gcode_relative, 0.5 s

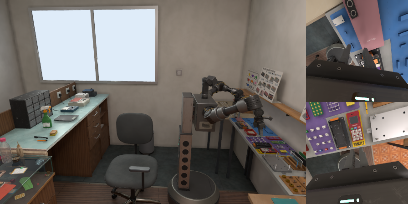R 476 -299 1014, 25 0 -97, 0 -100 -1, 13. L 515 391 907, 1 -1 -100, 80 -59 1, 35. Base. Camera -318 -1877 1754, -7 96 -29, 100 7 0

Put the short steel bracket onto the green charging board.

T2 G91 G1 X-16.2 Y70.1 Z-4.9 A0.1 B0.3 C30.2 S35.5
